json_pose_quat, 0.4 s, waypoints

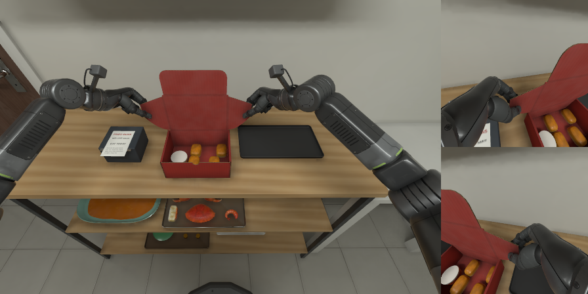R 598 -81 156, 0 64 -77, 100 0 0, 0, tips 15 39 124, 23 52 125, 7 51 125, -10 40 61, -21 40 55. L 597 230 156, 1 -65 -76, -100 -2 0, 0, tips 15 -38 124, 24 -51 125, 6 -51 125, -10 -40 62, -21 -39 56. Base. Head 0 46. Camera 86 1 555, 67 0 -74, 0 -100 0
{"right": {"position": [0.598, -0.081, 0.156], "rotation": [0.241, -0.666, -0.663, -0.244], "gripper": 0.000, "thumb": [0.015, 0.039, 0.124], "index": [0.023, 0.052, 0.125], "middle": [0.007, 0.051, 0.125], "ring": [-0.010, 0.040, 0.061], "little": [-0.021, 0.040, 0.055]}, "left": {"position": [0.597, 0.230, 0.156], "rotation": [0.243, 0.671, -0.656, 0.246], "gripper": 0.000, "thumb": [0.015, -0.038, 0.124], "index": [0.024, -0.051, 0.125], "middle": [0.006, -0.051, 0.125], "ring": [-0.010, -0.040, 0.062], "little": [-0.021, -0.039, 0.056]}, "base": [0.000, 0.000, 0.000], "head": [0.000, 0.802]}

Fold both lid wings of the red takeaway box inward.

{"right": {"position": [0.583, -0.079, 0.156], "rotation": [0.221, -0.739, -0.569, -0.286], "thumb": [0.016, 0.050, 0.120], "index": [0.023, 0.050, 0.123], "middle": [0.006, 0.045, 0.122], "ring": [-0.010, 0.041, 0.058], "little": [-0.021, 0.041, 0.052]}, "left": {"position": [0.582, 0.228, 0.156], "rotation": [0.218, 0.742, -0.565, 0.288], "thumb": [0.016, -0.050, 0.120], "index": [0.022, -0.045, 0.123], "middle": [0.006, -0.045, 0.122], "ring": [-0.010, -0.040, 0.059], "little": [-0.021, -0.040, 0.053]}, "head": [-0.003, 0.801]}
